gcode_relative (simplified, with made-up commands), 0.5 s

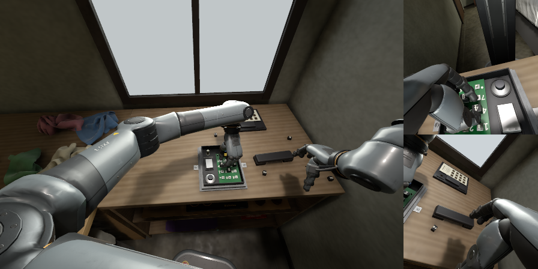R 437 -250 194, 0 0 -100, 100 0 0, 96, tips 17 -13 122, 29 106 123, 6 107 125, -18 107 121. L 501 -2 62, -7 25 -97, 83 55 8, 7, tips 16 -30 123, 25 -63 125, 6 -43 74, -13 -40 66. Base. Head 11 48. Camera 127 15 642, 65 13 -75, 20 -98 0

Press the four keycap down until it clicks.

T2 G91 G1 X2.0 Y0.7 Z1.8 A-1.7 B-0.3 C0.0 S7.0
T2 M100 (middle) 0.0 0.1 1.2
T2 M100 (ring) 0.2 0.0 1.1
